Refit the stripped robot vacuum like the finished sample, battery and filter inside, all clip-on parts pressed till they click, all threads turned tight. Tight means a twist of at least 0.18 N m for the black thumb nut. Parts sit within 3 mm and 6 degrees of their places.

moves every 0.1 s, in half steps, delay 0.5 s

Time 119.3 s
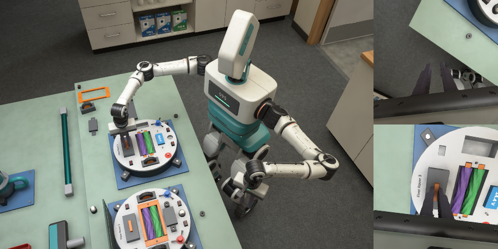C550 R419835494499600500596501528011e444770565 L558812399500600500415500553025e630762411

hold
R500502500500500500510
R500500500500500500507
hold
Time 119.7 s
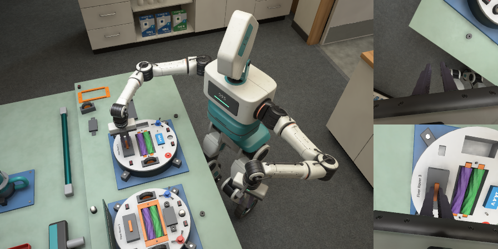C550 R419835494500600500596500528011e444770565 L558812398500600500415500553025e630762411

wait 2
R501496502
R502472506e501480504 Le500500500
R504448517500500500518
R508458549
R515482586
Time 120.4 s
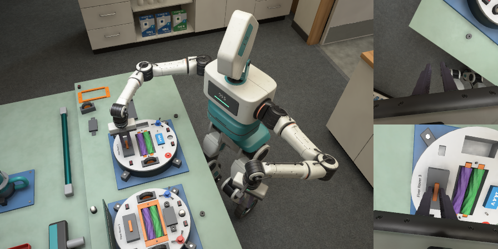C550 R419835494500600500596500528018e444770565 L558812398500600500415500553025e630762411

R516500602
R517508603
R520512604
R520514604
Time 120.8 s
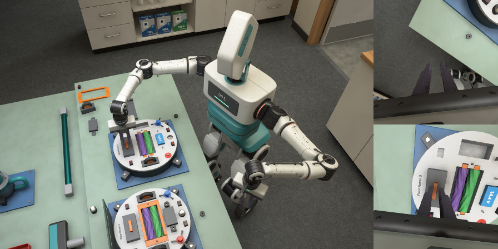C550 R420828497500600500596501528018e443766571 L558812398500600500415500553025e630762411

R519514605
R517514603
R519514602
R519514602
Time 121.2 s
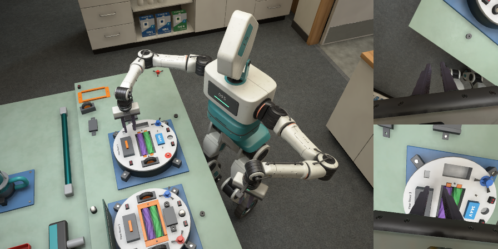C550 R423828519499600499596501528036e446767594 L558812398500600500415500553025e630762411

R517512603
R517512603
R519512602
R519512602
